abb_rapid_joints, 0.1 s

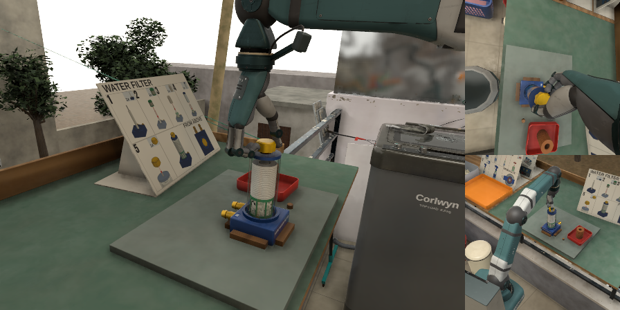R joints 4 29 59 92 -45, 572 -44 188, -45 -40 -80, 60 52 -60, 24, tips 18 35 125, 23 73 96, 4 75 100. Torso joints 572. Base. Camera 477 495 351, 28 -90 -32, -95 -31 4
MoveAbsJ [3.5,28.6,59.4,91.9,-44.6], vmax, fine, tool0;
g_MoveTo 24.0;
Set_thumb [17.9,35.2,124.9];
Set_index [23.3,73.0,95.9];
Set_middle [4.4,75.4,99.7];
Set_torso [571.7];
Set_base [0.0,0.0,0.0];

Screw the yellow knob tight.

MoveAbsJ [4.7,28.6,59.9,91.4,-21.8], vmax, fine, tool0;
g_MoveTo 8.9;
Set_thumb [19.8,63.3,112.9];
Set_index [22.8,68.9,96.1];
Set_middle [4.5,72.2,100.0];
